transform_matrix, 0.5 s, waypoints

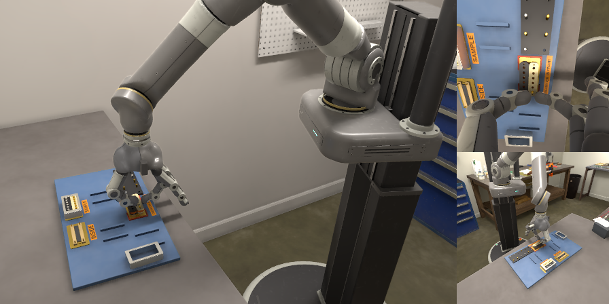R 606 117 924, 4 1 -100, -95 -30 -4, 5, tips 0 -15 158, 30 105 171, 0 13 160, -30 106 170. Base. Camera 514 966 1566, -13 -85 -51, -99 12 4
matrix: 0.296 -0.955 0.035 0.606 -0.955 -0.295 0.011 0.117 0.000 -0.037 -0.999 0.924; gripper: 0.005; thumb: 0.000 -0.015 0.158; index: 0.030 0.105 0.171; middle: 0.000 0.013 0.160; ring: -0.030 0.106 0.170
base: 0.000 0.000 0.000

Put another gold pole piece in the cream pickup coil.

matrix: 0.303 -0.953 0.025 0.642 -0.953 -0.303 0.005 0.044 0.003 -0.025 -1.000 0.931; gripper: 0.006; index: 0.030 0.124 0.157; middle: 0.000 0.014 0.160; ring: -0.030 0.124 0.157
